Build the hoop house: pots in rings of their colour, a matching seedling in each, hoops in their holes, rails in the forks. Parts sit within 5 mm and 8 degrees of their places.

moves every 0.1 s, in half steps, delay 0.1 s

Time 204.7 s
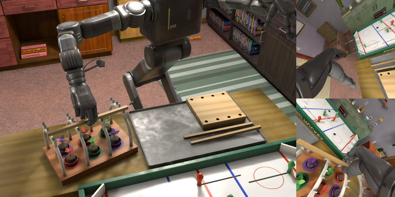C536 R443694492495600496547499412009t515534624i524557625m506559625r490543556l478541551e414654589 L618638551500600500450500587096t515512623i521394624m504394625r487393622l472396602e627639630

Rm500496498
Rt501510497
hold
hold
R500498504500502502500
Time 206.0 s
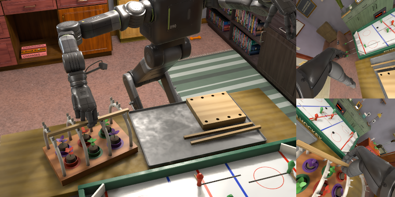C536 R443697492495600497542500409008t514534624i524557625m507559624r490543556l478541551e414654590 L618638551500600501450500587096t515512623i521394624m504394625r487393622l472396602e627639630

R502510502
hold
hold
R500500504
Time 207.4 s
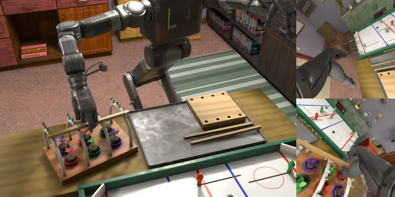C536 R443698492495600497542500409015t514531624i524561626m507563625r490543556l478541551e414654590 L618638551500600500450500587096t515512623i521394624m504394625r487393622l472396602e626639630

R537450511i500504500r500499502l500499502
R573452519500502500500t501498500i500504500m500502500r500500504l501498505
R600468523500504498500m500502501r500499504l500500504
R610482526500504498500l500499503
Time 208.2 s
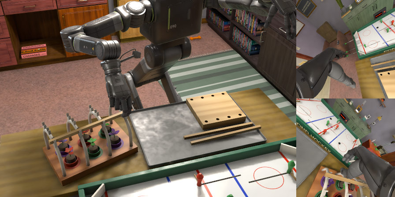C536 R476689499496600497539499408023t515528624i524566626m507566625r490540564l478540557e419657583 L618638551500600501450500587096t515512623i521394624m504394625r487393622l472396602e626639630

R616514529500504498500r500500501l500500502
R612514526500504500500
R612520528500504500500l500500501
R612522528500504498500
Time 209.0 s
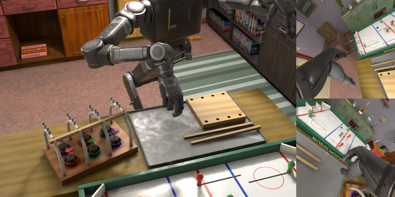C536 R523699510498600499533499406024t515528624i524566626m507566625r490540566l478540559e442666566 L618638551500600500450500587096t515512623i521394624m504394625r487393622l472396602e626639629

R608534526500504498500e587522472
R608538526e593526476
R606540526500504498500e594526482
R608540526500504498500e595526489
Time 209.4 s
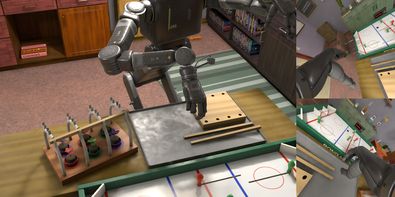C536 R545706514499600499531500405024t515528624i524566626m507566625r490540566l478540559e460670560 L618638551500600501450500587096t515512623i521394624m504394625r487393622l472396602e626639629

R604546526500504498500e595526497
R600550525
R590558524500502500500
R578564521500504498500
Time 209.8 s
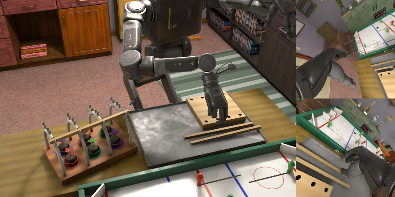C536 R566717519499600500528500404024t515528624i524566626m507566625r490540566l478540559e479675559 L618638551500600500450500587096t515512623i521394624m504394625r487393622l472396602e626639629

R553558515
R525544508
R508524503
R500508502
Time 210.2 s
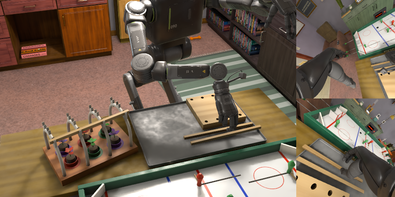C536 R576727521500600500527500404024t515528624i524566626m507566625r490540566l478540559e491681561 L618638551500600500450500587096t515512623i521394624m504394625r487393622l472396602e626639629

hold
hold
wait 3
R498498500
hold
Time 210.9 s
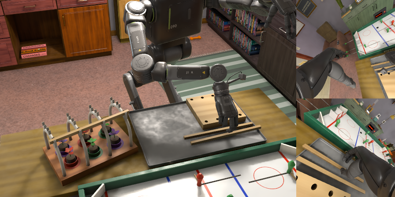C536 R576729521500600500527500404024t515528624i524566626m507566625r490540566l478540559e491682562 L618638551500600500450500587096t515512623i521394624m504394625r487393622l472396602e626639629

hold
hold
R498508502
R498520504
R498532504
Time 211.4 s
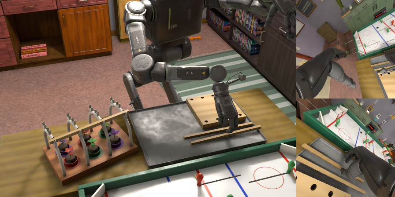C536 R576730521500600500527500404024t515528624i524566626m507566625r490540566l478540559e491682562 L618638551500600500450500587096t515512623i521394624m504394625r487393622l472396602e626639629

R500538502t500501501i500496500m500497500e504512504
R500534502t500504501i500494500m500494500
R500526502t500504500
Rt500506500i500494500m500494500
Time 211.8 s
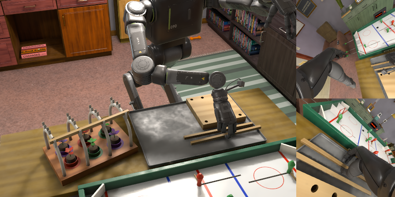C536 R575737521500600500527500404018t515529625i524562626m507563626r490540566l478540559e491685563 L618638551500600500450500587096t515512623i521394624m504394625r487393622l472396602e626639629

R500504502t500502499i500498499m499499499
Rt501506499i499497499m499497499r500500499
Rt501510497i499495498m499495498r500500497l501500498
Rt501512497i499494499
Rm500495498r500500497l501501497
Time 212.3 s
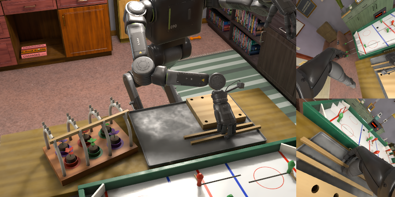C536 R576739521500600500527500404010t515534624i523559625m506559625r490540565l479540559e491686563 L618638551500600500450500587096t515512623i521394624m504394625r487393622l472396602e626639629

Rr500500497
Ri499494498m500495498r500500497l500500498
Rr500500497l500500498
R500488502
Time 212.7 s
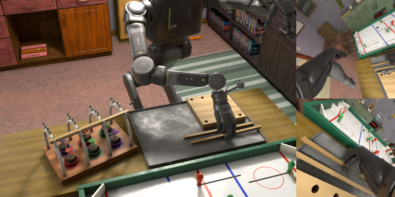C536 R576739521500600500527500404008t515535624i524558626m506558625r490540561l479540556e491686563 L618638551500600500450500587096t515512623i521394624m504394625r487393622l472396602e626639629

R500470502i499495498r500501497l500501498
R496444502
R488420501
R470406497500498500500t500509497r499501498l500501498e472458481
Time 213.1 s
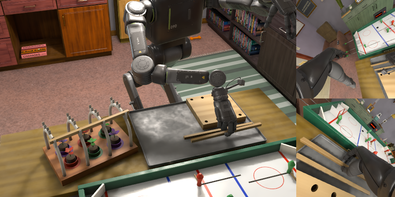C536 R575733521500600500527500404008t515534624i524558625m506558625r490541558l479541553e490684562 L618638551500600500450500587096t515512623i521394624m504394625r487393622l472396602e626639629

R448402495500496502500e451454482
R426410491500496502500e433458484
R413422490500494500500t501510497r500501499e419466491
R401436487500494500500e408470498
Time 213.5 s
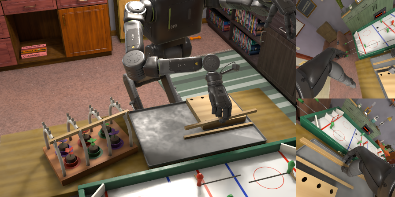C536 R568717520500600500528500404008t515534624i524558625m506558625r490542557l478542551e481675559 L618638551500600500450500587096t515512623i521394624m504394625r487393622l472396602e626639629

R395444486500494500500
R393452488500494502500
R391456488500492502500
R391458488502492502500
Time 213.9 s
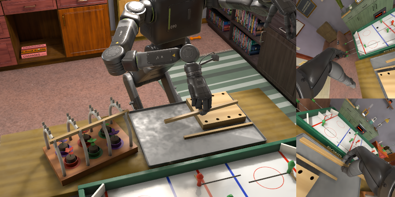C536 R545703517500600499533499406008t515534624i524558625m506558625r490542556l478542551e461670560 L618638551500600500450500587096t515512623i521394624m504394625r487393622l472396602e626639629

R389462488502494500500
R389464488500494500500
R387466486500494502500
R389466486500492502500
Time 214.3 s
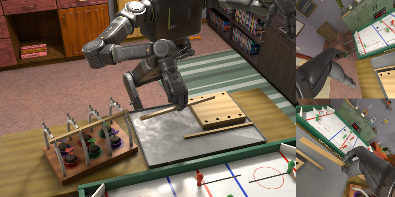C536 R522696514499600499537500407008t515534624i524558625m506558625r490542556l478542551e441665566 L618638551500600500450500587096t515512623i521394624m504394625r487393622l472396602e626639629

R387468486500492502500
R389472488500494500500
R385476488500494500500
R387478488500494502500
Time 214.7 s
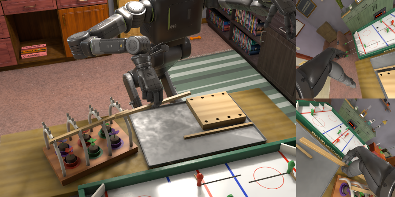C536 R498690511498600499542500409008t515534624i524558625m506558625r490542556l478542551e425660577 L618638551500600500450500587096t515512623i521394624m504394625r487393622l472396602e626639629

R385480486500494502500
R387484486500492500500
R385486486500492500500
R383488487500492502500
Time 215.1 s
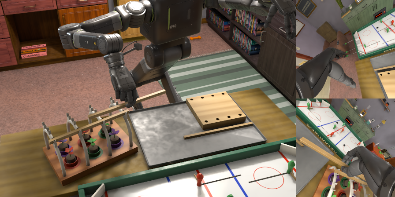C536 R477687508498600499546500411008t515534624i524558625m506558625r490542556l478542551e415655588 L618638551500600500450500587096t515512623i521394624m504394625r487393622l472396602e626639630

R385492488498494502500
R389498488498494502500i499496499m500494497r500501500
R391508488500494502500
R411516490500494502500
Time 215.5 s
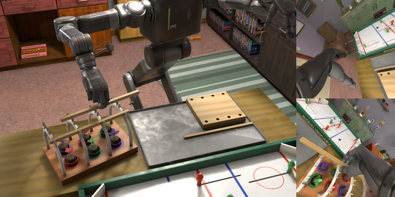C536 R450685504498600498551500414008t515534624i524558625m506558625r490542556l478542551e410650596 L618638551500600500450500587096t515512623i521394624m504394625r487393622l472396602e626639630

R440524495
R472522499
R490510501
hold
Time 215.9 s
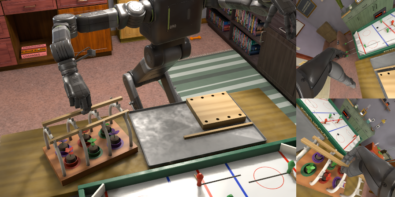C536 R436690503497600499553500415008t515534624i523558625m507558625r490543556l478542551e408649598 L618638551500600500450500587096t515512623i521394624m504394625r487393622l472396602e627639630

R502496502500498500500
hold
hold
hold
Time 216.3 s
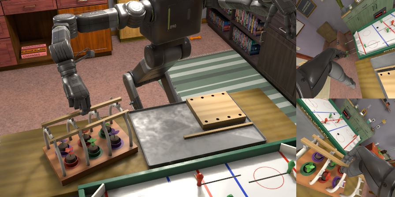C536 R436690502497600499554500416008t515534624i523558625m507558625r490543556l478542551e409649598 L618638551500600500450500587096t515512623i521394624m504394625r487393622l472396602e627639630

hold
R504496504
R506496505
hold
hold
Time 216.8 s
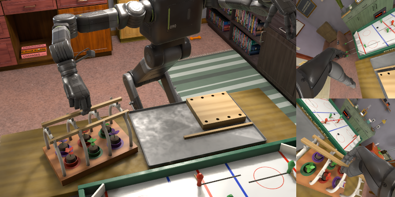C536 R437690503497600499554500416008t515534624i523558625m507558625r490543556l478542551e409649598 L618638551500600500450500587096t515512623i521394624m504394625r487393622l472396602e626639630

hold
R500500502500500498500
R500504502501500494500
R502508502503500494500
R500508502502500496500
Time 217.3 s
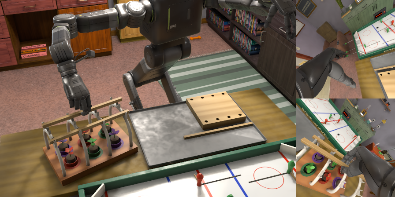C536 R437691502499600499554500416008t515534624i523558625m507558625r490543556l478542551e409649598 L618638551500600500450500587096t515512623i521394624m504394625r487393622l472396602e626639630

R502508502
R500508504
R502508504
R500508502
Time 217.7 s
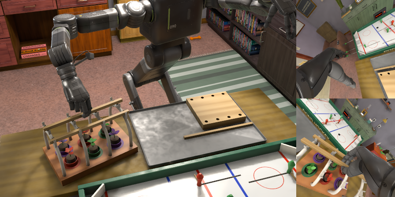C536 R437693502501600500554500416008t515534624i523558625m507558625r490543556l478542551e409649598 L618638551500600500450500587096t515512623i521394624m504394625r487393622l472396602e626639630

R502510502
R502510502
R502506504
hold
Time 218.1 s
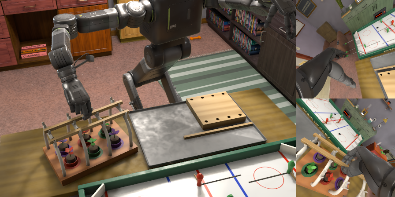C536 R437696502501600500554500416008t515534624i523558625m507558625r490543556l478542551e409649598 L618638551500600500450500587096t515512623i521394624m504394625r487393622l472396602e626639630

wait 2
R500498502t500505499i500498500m499497499
Rt501500500i500499500m500499500
Rt500499500i500501500m500501500
R502498502t500499500i500502500m501502500
